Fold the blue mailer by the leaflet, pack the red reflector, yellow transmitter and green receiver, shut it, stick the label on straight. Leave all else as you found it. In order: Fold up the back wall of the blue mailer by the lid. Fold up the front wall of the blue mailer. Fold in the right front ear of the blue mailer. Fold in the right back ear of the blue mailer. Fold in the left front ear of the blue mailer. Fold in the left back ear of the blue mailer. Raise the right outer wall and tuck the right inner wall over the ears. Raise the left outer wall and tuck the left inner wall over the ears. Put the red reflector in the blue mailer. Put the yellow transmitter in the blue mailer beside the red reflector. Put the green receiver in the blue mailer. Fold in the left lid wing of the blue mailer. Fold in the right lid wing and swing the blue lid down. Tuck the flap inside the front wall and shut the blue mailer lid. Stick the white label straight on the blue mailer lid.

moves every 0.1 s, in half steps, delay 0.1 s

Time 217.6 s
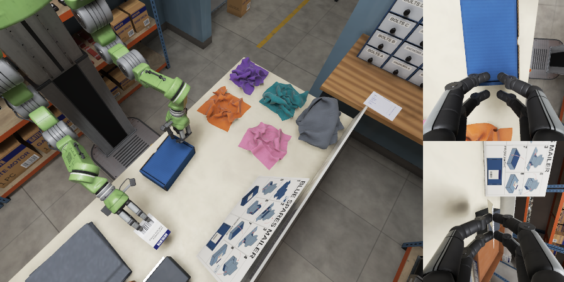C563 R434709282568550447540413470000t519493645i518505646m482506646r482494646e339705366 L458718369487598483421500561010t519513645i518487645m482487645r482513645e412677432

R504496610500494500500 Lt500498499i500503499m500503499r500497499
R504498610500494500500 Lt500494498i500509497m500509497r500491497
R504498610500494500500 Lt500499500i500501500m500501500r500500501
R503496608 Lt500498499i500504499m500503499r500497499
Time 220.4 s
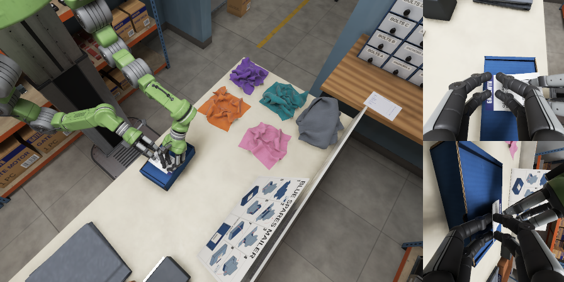C563 R433725351573550453542413473000t519493645i518505646m482506646r482494646e313712387 L450724338469582453416500555006t519511646i518489647m482489647r482511647e417681423

L496520504
L496520504
Re504510500 Le499528503
Le499526503
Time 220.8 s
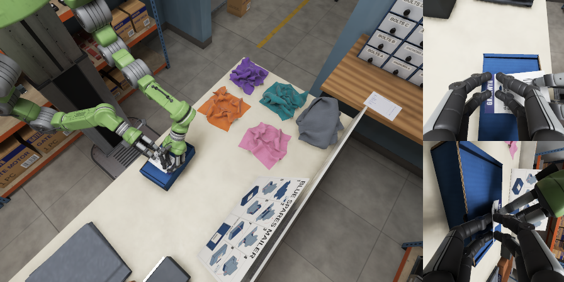C563 R433725351573550453542413473000t519493645i518506646m482506646r482493646e313712387 L449726338470582451416501555006t519511646i518489647m482490646r482511646e417683424

hold
Lm500498502
hold
Lr500501501
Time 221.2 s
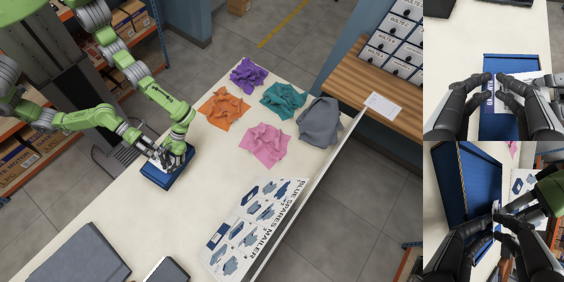C563 R433725351573550453542413473000t519493645i518506646m482506646r482493646e314713387 L450726338470582451416501554006t519511646i518489647m482490646r482511646e417685424

hold
R499502498 Lm500497502
hold
Rt500503499m500488494 Lm500497503
R501500497
Lm500496503
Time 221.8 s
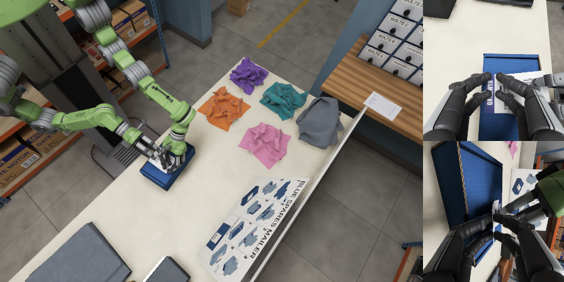C563 R433725351573550453542413473000t519493645i518506646m482506646r482494646e313713387 L450726338470582451416501555006t519511646i518489647m482490646r482511646e417685424

Rt500497500i500502500m500502500r500498500
hold
Lm500495503
Rt500497500i500502500m500502500r500498500 Lr500500501
